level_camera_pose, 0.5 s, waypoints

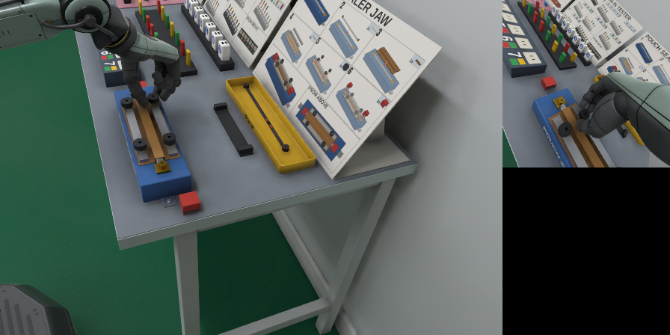R -173 486 731, 0 100 0, 64 0 77, 26, tips 19 34 149, 31 79 150, 9 78 150, -13 49 79. Base. Camera 1361, 5 68 73, 100 -7 0
R457621433500600500564500577026t500500500i500500500m500500500r500500500 B500500500

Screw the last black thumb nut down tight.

R457621433500600500503500600026t500501500m500501500
